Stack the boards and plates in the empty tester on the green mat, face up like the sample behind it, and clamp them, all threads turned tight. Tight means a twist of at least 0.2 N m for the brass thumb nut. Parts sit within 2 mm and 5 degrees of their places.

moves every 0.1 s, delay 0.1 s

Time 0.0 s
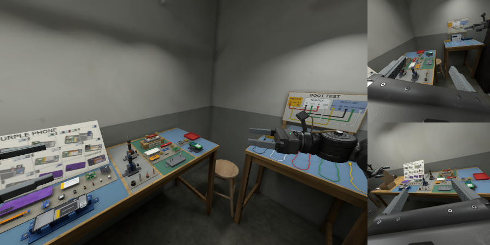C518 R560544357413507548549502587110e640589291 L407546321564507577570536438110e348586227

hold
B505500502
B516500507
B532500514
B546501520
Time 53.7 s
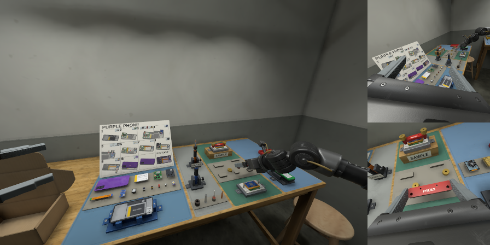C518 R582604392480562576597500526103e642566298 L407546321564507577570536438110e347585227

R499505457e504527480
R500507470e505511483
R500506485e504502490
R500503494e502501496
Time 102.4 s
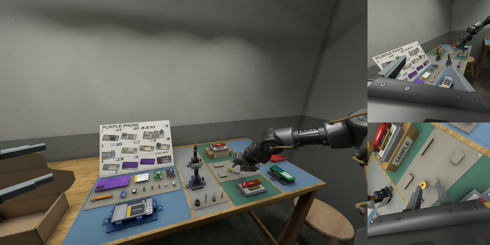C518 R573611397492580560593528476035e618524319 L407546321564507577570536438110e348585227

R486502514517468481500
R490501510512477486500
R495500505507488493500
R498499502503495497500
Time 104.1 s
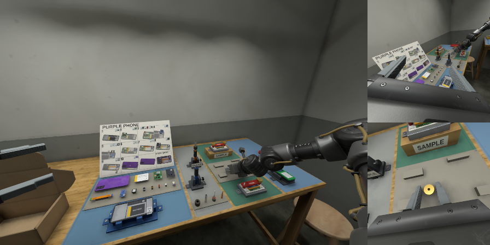C518 R567619403481567572597500526035e619533322 L407546321564507577570536438110e348586227

R500500500
R500500500500501500483
hold
hold
hold
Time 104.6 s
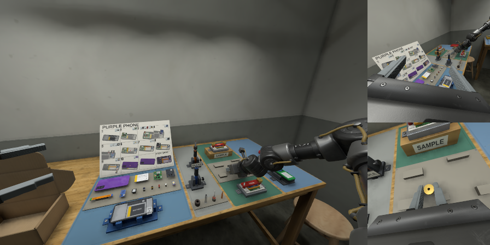C518 R567619403481567572597500525024e619532322 L407546321564507577570536438110e348586227

hold
R500500500500500500492
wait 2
R500491500
R500481499
R501468495
R502462487
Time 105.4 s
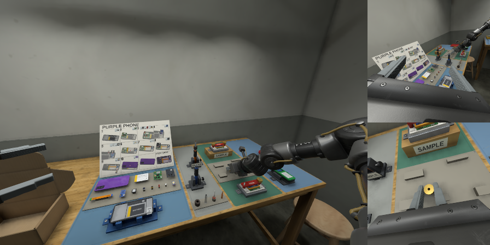C518 R567617403481567572597500525024e619531321 L407546321564507577570536438110e348585227

R503468473
R506480460
R507493451
R508498449
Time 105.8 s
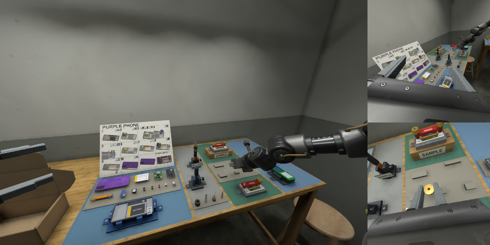C518 R568605394481567572597500525024e626527312 L407546321564507577570536438110e348586227

R507501450499500500500
R506502454
R504505465
R503508477
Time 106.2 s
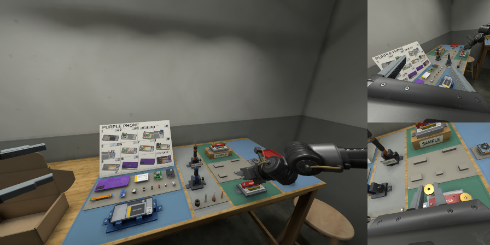C518 R571604376481567572597500525024e636532300 L407546321564507577570536438110e348586227

R502507489
hold
hold
hold
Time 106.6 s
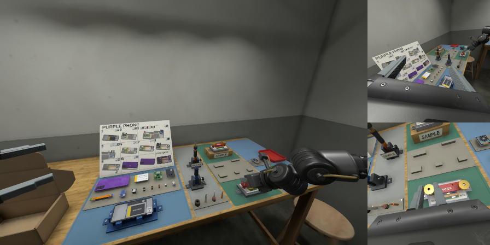C518 R571607369481567572597500525024e638534297 L407546321564507577570536438110e348586227

hold
R500501500
R500503500
R500505500
R500505500
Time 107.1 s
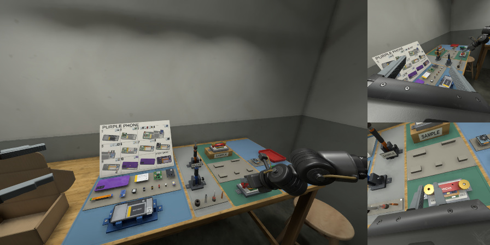C518 R571607370481567572597500525024e639535297 L407546321564507577570536438110e348586227

R500505500
R500505500
R500505500
R500505500
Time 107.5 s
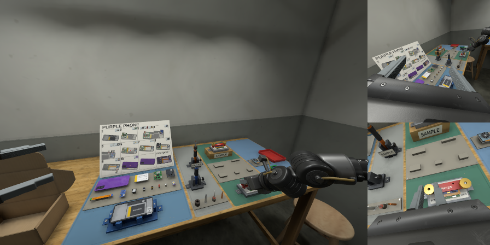C518 R571609370481567572597500525024e639537298 L407546321564507577570536438110e348585227

R500504500
hold
R500501500
hold
hold
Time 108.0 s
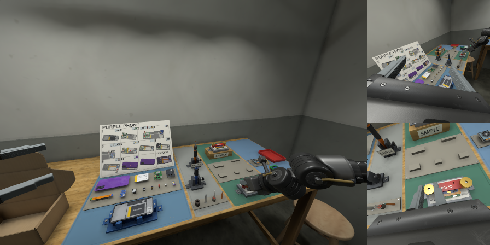C518 R571611370481567572597500525024e640539298 L407546321564507577570536438110e348586227

R500501500500500500518
hold
hold
hold
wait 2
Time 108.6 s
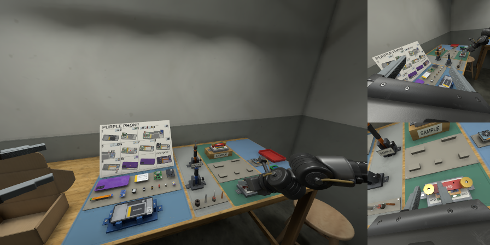C518 R571611370481567572597500525042e639539298 L407546321564507577570536438110e348586227

R500500500498495499500
R499499499494487498500
R499499499489475495500
R499499498483462491500
R500501498481455487500e486480515
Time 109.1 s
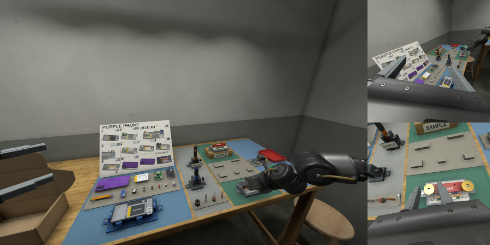C518 R571611369473573563592499540042e640537295 L407546321564507577570536438110e348586227

R500501498482454484500
R499502497485456483500
R498501497488454480500
R499501497491451477500
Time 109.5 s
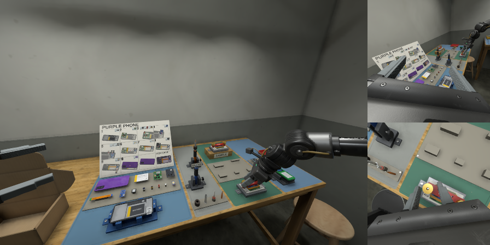C518 R571611369463590524554499584042e631526304 L407546321564507577570536438110e347585227

R500501497495449475500
R501502498499449475500
R502502499502449480500e455482522
R503501499503451486490e477495513
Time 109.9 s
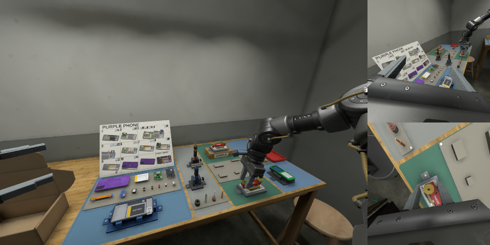C518 R571612368487599500491499600042e605508319 L407546321564507577570535438110e348585227

R503500500503460493500
R502500500502472497500
R500500500500485500500
R499500500500494500500
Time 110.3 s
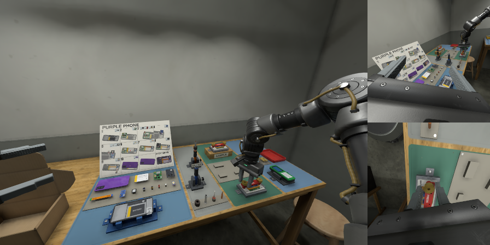C518 R572612368500600500441500581032e598506322 L407546321564507577570536438110e347586227

R500500500
hold
hold
hold
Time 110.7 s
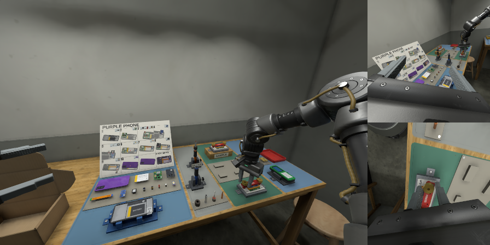C518 R572612368500600500437500577032e598506322 L407546321564507577570536438110e348586227

R499500500500504500487
R500500500500522500500
R500500500500543500500
R500500500500556500500
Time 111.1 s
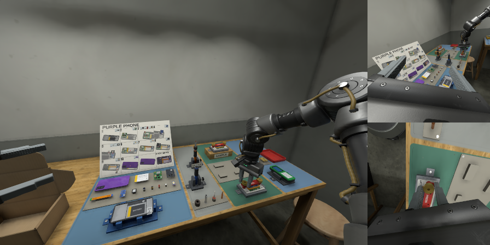C518 R572612368500600500444500583025e599506323 L407546321564507577570536438110e348586227

R500500500500559500500
R500500500500560501493e511511501
R500500500500561501500
R500500500500561500500
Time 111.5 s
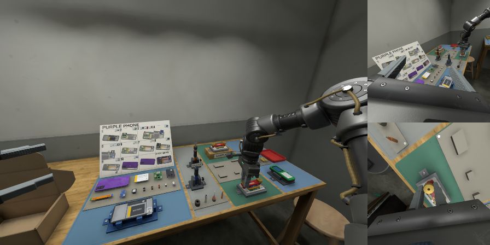C518 R572612368500600500516500599024e602509323 L407546321564507577570536438110e348586227

R500500500500560500500
R500500500500560500500
R500500500500560500500
R500500500500561500500e509511501
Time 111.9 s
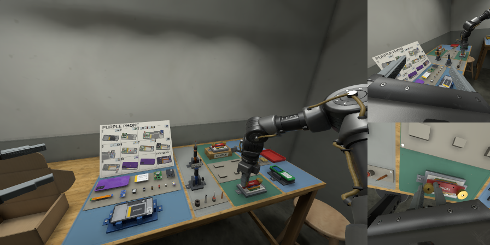C518 R572612368500600500581500558024e605513323 L407546321564507577570536438110e348586227

R500500500500560500500
R500500500500560500500
R500499500500560500500
R500499500500560500500
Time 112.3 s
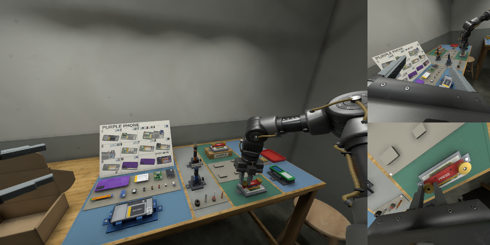C518 R572612368500600500598500482024e607516324 L407546321564507577570536438110e348586227

R500499500500560500500
R500499500500560500500
R500499500500561500500
R500499500500560500500e505509501
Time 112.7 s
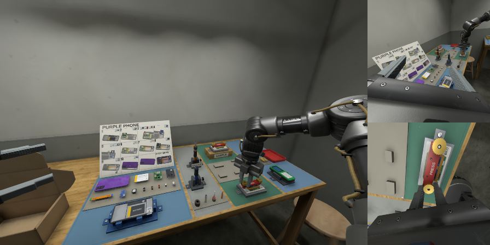C518 R572612368500600500557500418024e609518324 L407546321564507577570536438110e348586227

R500499500500560500500
R500499500500560500500
R500499500500560500500
R500499500500560500500
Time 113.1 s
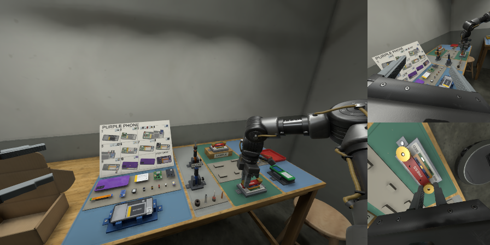C518 R572612368500600500481500402024e610521324 L407546321564507577570536438110e348585227

R500499500500560500500e499498500
R500499500500560500500
R500499500500560500500
R500499500500560500500
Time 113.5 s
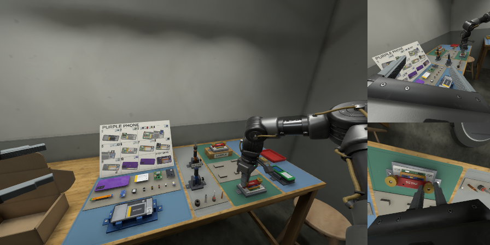C518 R572612368500600500417500444024e610522325 L407546321564507577570536438110e348586227

R500499500500557500500
R500499500500538500500
R500499500500518500500
hold
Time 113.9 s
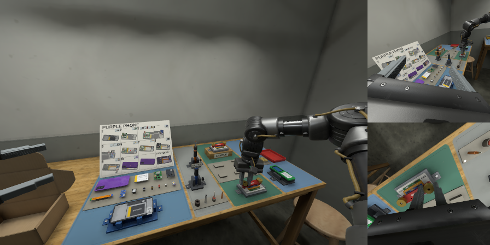C518 R572612368500600500401500511024e611523325 L407546321564507577570536438110e348586227

hold
hold
R500499500500477500510
R500499500500454500508
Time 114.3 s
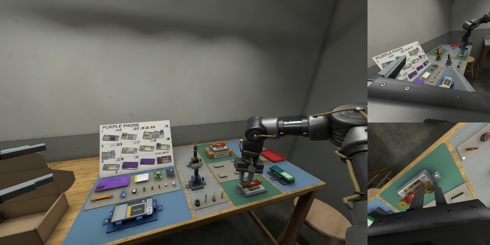C518 R572612368500600500401500514024e611523325 L407546321564507577570536438110e348586227

R500499500500439500500e498495499
R500499500500439500500
R500500500500438500500
R500500500500437500500
